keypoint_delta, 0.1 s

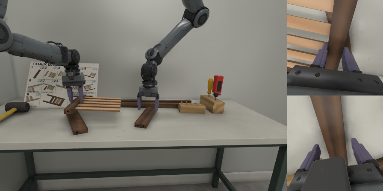R 33 299 878, 0 100 0, -97 0 25, 84. L -330 243 821, 7 100 0, -99 7 -10, 39. Base. Camera 349, 1 25 97, 100 -4 0

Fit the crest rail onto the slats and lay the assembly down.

R496515485500500500500500500 L500499500540497505462502497 B500500500
